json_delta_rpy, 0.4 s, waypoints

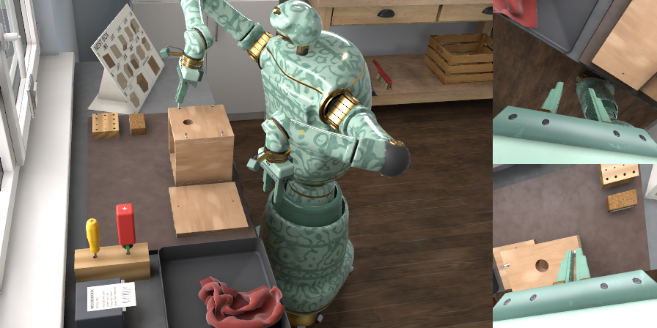R 481 -133 243, 28 -7 -96, -28 -96 -2, 6. L 418 344 186, 0 0 -100, 0 -100 0, 44. Base. Camera 1152 1381 1215, -42 -68 -59, -87 49 6

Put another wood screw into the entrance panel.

{"right": {"position": {"x": 0.7, "y": 0.0, "z": 3.5}, "rotation": {"roll": -0.1, "pitch": 0.4, "yaw": 0.0}, "grip": 0.00}, "left": {"position": {"x": 1.2, "y": -0.2, "z": 0.5}}}
